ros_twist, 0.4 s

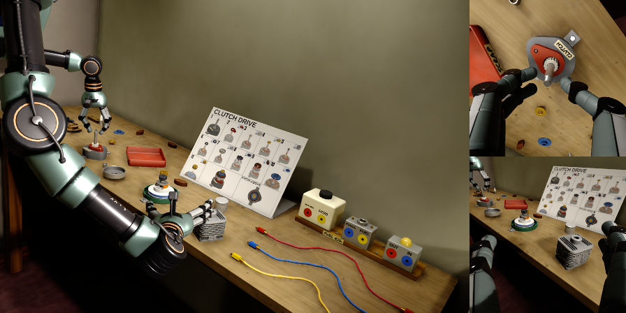R 406 -322 138, 49 87 -7, 87 -48 14, 126, tips 0 -75 146, 12 74 147, -12 74 147. L 333 365 106, 11 -2 -99, -87 48 -10, 28, tips 0 24 146, 12 -21 147, -12 -21 147. Base. Camera 41 -1130 599, 49 81 -33, 87 -46 17

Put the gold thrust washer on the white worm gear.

right_twist: {linear: {x: -0.001, y: 0.000, z: 0.000}, angular: {x: 0.00, y: 0.00, z: 0.00}}
right_gripper: {position: 0.126}
right_thumb: {thumb_x: 0.000, thumb_y: 0.000, thumb_z: 0.000}
right_index: {index_x: 0.000, index_y: 0.000, index_z: 0.000}
right_middle: {middle_x: 0.000, middle_y: 0.000, middle_z: 0.000}
left_twist: {linear: {x: 0.056, y: 0.079, z: 0.040}, angular: {x: -0.01, y: 0.06, z: 0.25}}
left_gripper: {position: 0.038}
left_thumb: {thumb_x: 0.000, thumb_y: -0.005, thumb_z: 0.000}
left_index: {index_x: 0.000, index_y: 0.002, index_z: 0.000}
left_middle: {middle_x: 0.000, middle_y: 0.002, middle_z: 0.002}
cmd_vel: {linear: {x: 0.000, y: 0.000}, angular: {z: 0.000}}
